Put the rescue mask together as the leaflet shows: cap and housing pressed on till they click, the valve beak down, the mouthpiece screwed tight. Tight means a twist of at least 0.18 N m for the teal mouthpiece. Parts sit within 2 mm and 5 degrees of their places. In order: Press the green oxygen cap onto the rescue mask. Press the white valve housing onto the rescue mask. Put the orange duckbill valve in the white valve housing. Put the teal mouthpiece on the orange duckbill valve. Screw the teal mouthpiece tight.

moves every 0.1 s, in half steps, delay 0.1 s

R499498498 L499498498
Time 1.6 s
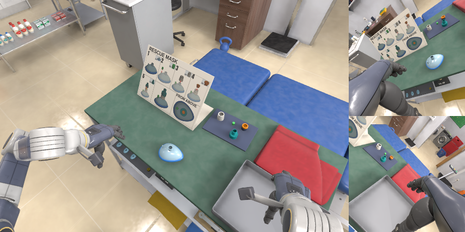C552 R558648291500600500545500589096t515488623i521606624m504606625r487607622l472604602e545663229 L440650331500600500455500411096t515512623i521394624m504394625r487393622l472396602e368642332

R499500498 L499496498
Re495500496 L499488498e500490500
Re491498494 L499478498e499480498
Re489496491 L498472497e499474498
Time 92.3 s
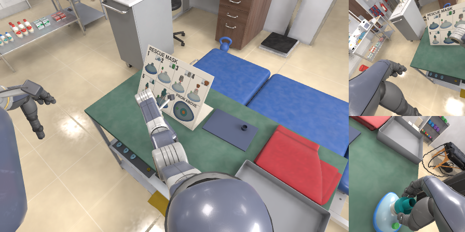C552 R485698364500600500563500422033t515521624i524568625m506569625r490542556l478542551e490636313 L407606333500600500517500401096t515512623i521394624m504394625r487393622l472396602e350599292

R500498497500498500500t500497500i500504500m500504500
R500498497500478500500t500490500i500512500m500511500r500498503l500499501
R500498497500452500500r500498506l501498505
R503498498500422500500t500495500r500500505l500498504
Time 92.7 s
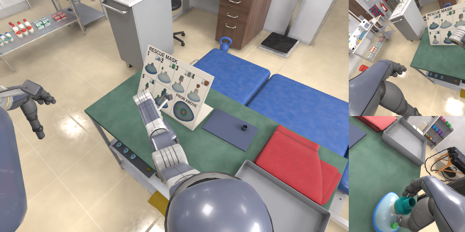C552 R485698364500600500572500430048t515514624i524577625m506577625r490541557l478541551e490637312 L407606333500600500517500401096t515512623i521394624m504394625r487393622l472396602e350599292

R503498498500400500500r500500503l501498504
R500500497502390499500r500500502l500499504
R500500497502390499500r500500502l501500504e561552434
R500498497500390500500r500500502
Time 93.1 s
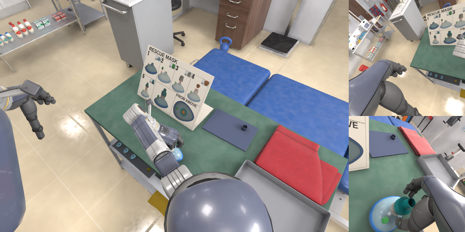C552 R485698364500600501600500498055t515511624i524581625m506581625r490541562l479539557e497649300 L407606333500600500517500401096t515512623i521394624m504394625r487393622l472396602e350599292

R500498497500388500500r500500502
R500498497500388500500r500500502l500500501
R500498497500390500500
R502498499502398499500r500499501
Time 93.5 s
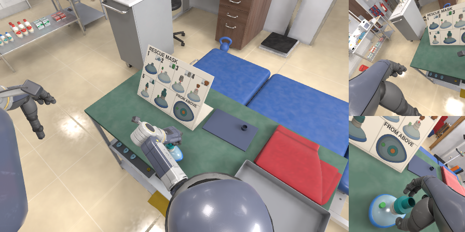C552 R485698364499600499568501574055t515511624i524581625m506581625r490541565l479539559e510658282 L408606333500600500517500401096t515512623i521394624m504394625r487393622l472396602e350599292

R502498499503404500500
R503500500501406502500
R504500502500408500500e514500478
R504498502501408502500e531498505
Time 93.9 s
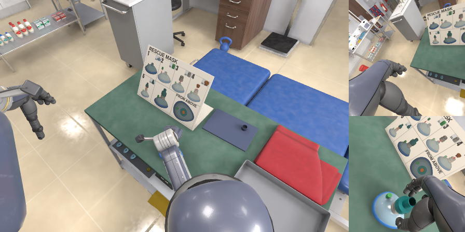C552 R484698364500600499500501600055t515511624i524581625m506581625r490540566l479539560e513661266 L407606333500600500517500401096t515512623i521394624m504394625r487393622l472396602e350599292

R506500501501404502500e547494528
R504502499500400500500
R504500499500394500500
R503500498498390501500
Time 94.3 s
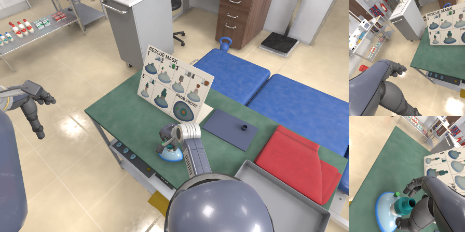C552 R484698364501600500433501574055t515511624i524581625m506581625r490540566l479539560e521659271 L408606333500600500517500401096t515512623i521394624m504394625r487393622l472396602e350599292

R504500499498390501500
R503498500498388501500
R503496500497388502500
R502494499497388502500e498422622
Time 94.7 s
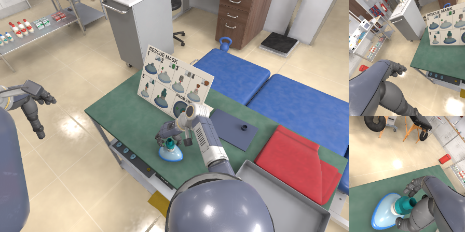C552 R485698364501600501400501499055t515511624i524581625m506581625r490540566l479539560e533650292 L408606333500600500517500401096t515512623i521394624m504394625r487393622l472396602e350599292

R499494498498388501500
R500494500500390500500e451418604
R499494498500400500500
R500494500500414500500
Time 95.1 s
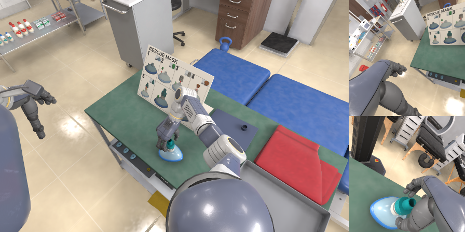C552 R485698364501600501434501425055t515511624i524581625m506581625r490540566l479539560e528634315 L408606333500600500517500401096t515512623i521394624m504394625r487393622l472396602e350599292

R499496498498448501500
hold
R502498496500498500500
hold
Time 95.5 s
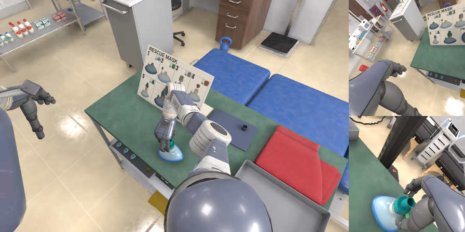C552 R484697364500600500461500408055t515511624i524581625m506581625r490540566l479539560e519627323 L407606333500600500517500401096t515512623i521394624m504394625r487393622l472396602e350599292

Rt500505500i500496500m501496500
Rt500506500i500495500m501495500
R500500497i500495500
Rt500504500i500495500m500495500
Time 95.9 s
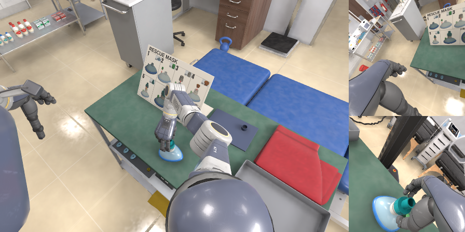C552 R485698364500600500461500408047t515516624i524578625m507578625r490540566l479539560e519627323 L408606333500600500517500401096t515512623i521394624m504394625r487393622l472396602e350599292

Rt500504500i500495500m500495500
Ri500495500m500495500
Rt500503500i500495500m500495500
Rt500503500i500495500m500495500
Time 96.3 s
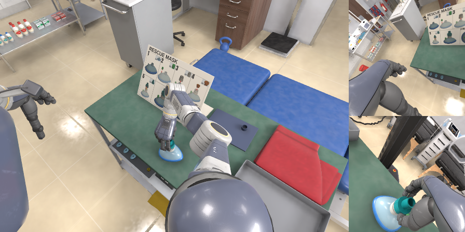C552 R485698364500600500461500408038t515520624i524572625m507572625r490540566l479539560e519627323 L408606333500600500517500401096t515512623i521394624m504394625r487393622l472396602e350599292

Rt500499500i499500500m499500500
Rt501511498i499496499m499496498r500501499l500500499
Rt502523494i499491497m499491496r500500497l500500497
Rt503531491i499485496m500486495l501500497
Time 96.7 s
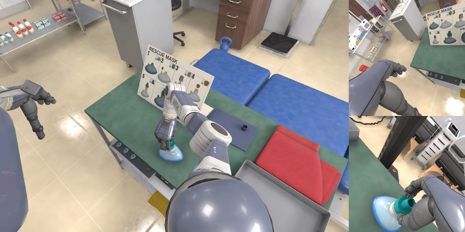C552 R485698364500600500461500408035t515521624i523571625m506570625r490540565l479539559e519627323 L408606333500600500517500401096t515512623i521394624m504394625r487393622l472396602e350599292

Rr500500497
R500502497t502528491i498484496m500485495r500500497l501501498
R500508497502504499500l501500498
R500508497502524499500r500500497l500500498
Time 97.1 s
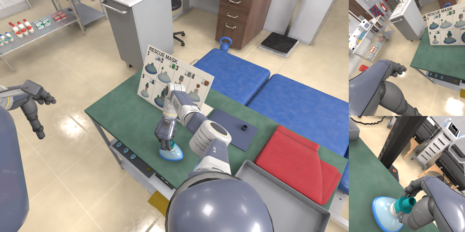C552 R485698365500600500460500408031t515523624i524569625m506569624r490540561l479540556e518627323 L408606333500600500517500401096t515512623i521394624m504394625r487393622l472396602e350599292

R501508494501548502500t502529491i498486497r500500497l500500498
R501510494501578502500
R499510496500600500500t502530490m500487496r500501498l500501498e568560427
R499508496500610500500e560566408
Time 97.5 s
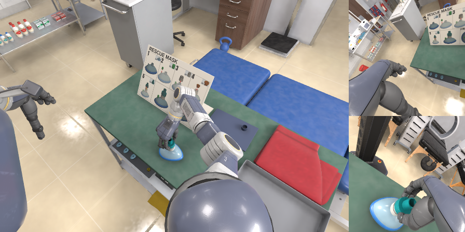C552 R485698365500600501425500434030t515522624i525567625m506568624r491540558l479540554e526633317 L408606333500600500517500401096t515512623i521394624m504394625r487393622l472396602e350599292

R499508496500614500500
R499508496500614500500i497488496r499501499l500501498
R499508496500614500500
R499508496500614500500
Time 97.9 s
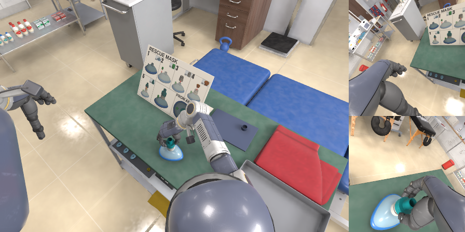C552 R485699365500600501401500512030t513523624i524567625m507569624r490541557l478541552e535647295 L408606333500600500517500401096t515512623i521394624m504394625r487393622l472396602e350599292

R501508494499612498500t505530490r500501499
R502508496499610498500
R500506497500608500500
R499506496500604500500e436516448
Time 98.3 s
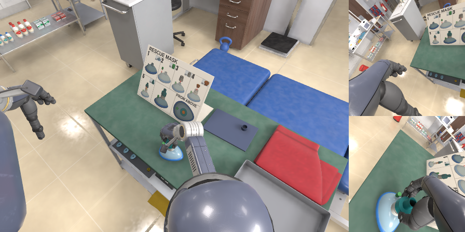C552 R485699365500600501442499582030t514524624i524568625m507570624r490542556l478541551e525658273 L407606333500600500517500401096t515512623i521394624m504394625r487393622l472396602e350599292

R501508494497598500500e447508471
R503508493497594500500e466502497
R503508493497594500500e480500520
R503508493497598500500
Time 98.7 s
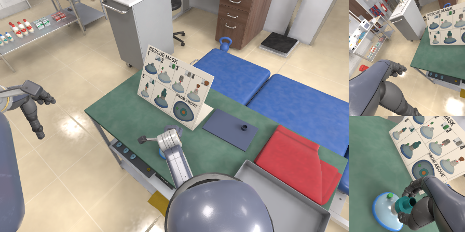C552 R485699365499600501511499599030t515524624i524569625m507570624r490542556l478541551e514660266 L407606333500600500517500401096t515512623i521394624m504394625r487393622l472396602e350599292

R503508493497604500500
R503508493497610500500
R503508493497614500500
R503508493497614500500
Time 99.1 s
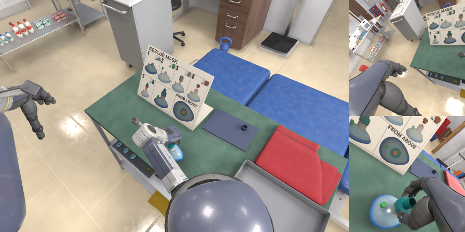C552 R485699365500600502578499562030t516524624i524569625m507569624r490542556l478541551e510658280 L408606333500600500517500401096t515512623i521394624m504394625r487393622l472396602e350599292

R501508492497614502500
R501506492497614502500
R501506492497612502500
R501506492497610502500t501529491i498485496r500501500
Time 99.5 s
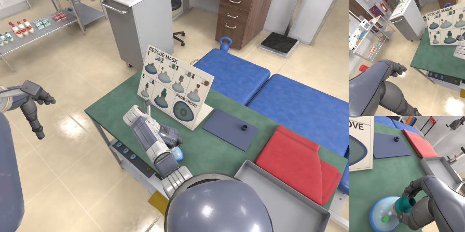C552 R485699365501600501598500482030t516523624i524569625m507569624r490542556l478541551e497649299 L407606333500600500517500401096t515512623i521394624m504394625r487393622l472396602e350599292

R501506492500604503500
R499506491500586503500
R500506493498550501500
hold
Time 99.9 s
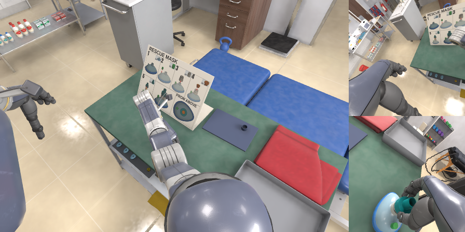C552 R485699365501600501565500424030t516523624i525568625m507569624r490543556l478541551e490637312 L407606333500600500517500401096t515512623i521394624m504394625r487393622l472396602e350599292

R500506493500504503500
hold
hold
R501504494t501521494i498490497m499491497
R501502494t500506499i499497500m500497500
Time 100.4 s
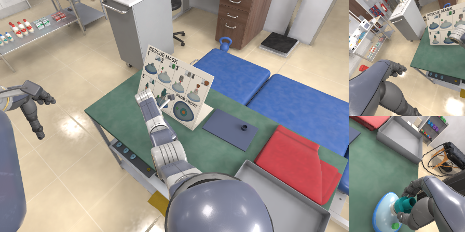C552 R485699365501600500562500422030t516523624i525568625m507569624r490543556l478541551e489635314 L408606333500600500517500401096t515512623i521394624m504394625r487393622l472396602e350599292

R501500494t500499500i500501500m500501500
Rt500498500i500502500m501502500
Rt500497500i500503500m500503500
R500500497500496500500t500496500i500504500m500504500
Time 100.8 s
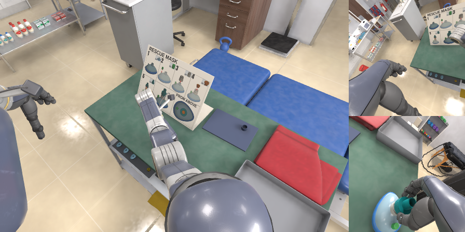C552 R485699364500600500562500422035t516520624i525570625m507570625r490543556l478541551e490636313 L407606333500600500517500401096t515512623i521394624m504394625r487393622l472396602e350599292

R500498497500476500500t500490500i500512500m500510500r500498504l501498503
R503498498501450502500t499492500i499510500r500499504l500498505
R503498498501422502500t499495500r500498507l500499504
R502498499502400499500l500499505
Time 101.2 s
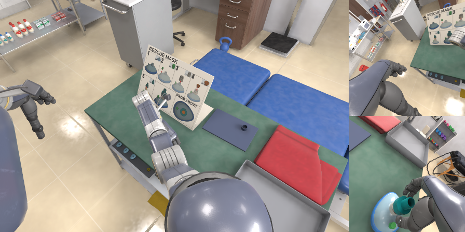C552 R485699364500600500576500435052t516513624i525580625m507579625r490541559l479540553e490639310 L407606333500600500517500401096t515512623i521394624m504394625r487393622l472396602e350599292

R502498499502390499500r500499505e551556437
R502500499500388500500m500501500r500500502l501500504
R500500497500386500500r500500502
R500498497500386500500l500500501
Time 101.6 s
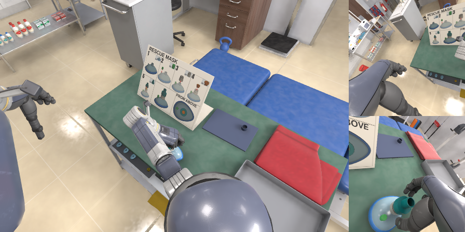C552 R485698365499600500600501509055t515511624i524582625m507581625r490540565l479539558e500652296 L407606333500600500517500401096t515512623i521394624m504394625r487393622l472396602e350599292

R502498499502388499500
R502498499502390499500
R502498499502396499500m499500501
R503498500502402499500
